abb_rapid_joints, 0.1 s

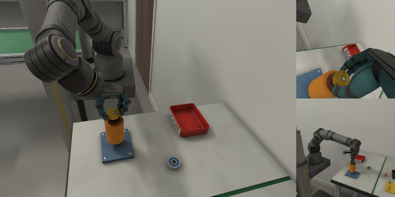R joints 116 41 33 64 11 98 -118, 88 -426 138, 0 0 -100, 85 53 0, 30, tips 12 18 105, 18 61 106, 3 60 106. Torso joints 450. Camera 116 -794 467, 14 78 -61, 99 -14 4
MoveAbsJ [115.6,40.9,33.2,64.1,11.3,98.5,-118.1], vmax, fine, tool0;
g_MoveTo 30.2;
Set_thumb [11.9,17.6,104.5];
Set_index [18.3,60.7,105.6];
Set_middle [3.0,60.1,105.9];
Set_torso [449.5];

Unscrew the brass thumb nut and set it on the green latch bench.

MoveAbsJ [122.5,31.7,33.3,78.3,19.8,82.5,-104.9], vmax, fine, tool0;
g_MoveTo 33.5;
Set_thumb [11.9,15.6,104.5];
Set_index [18.3,62.0,105.7];
Set_middle [2.9,61.3,105.9];
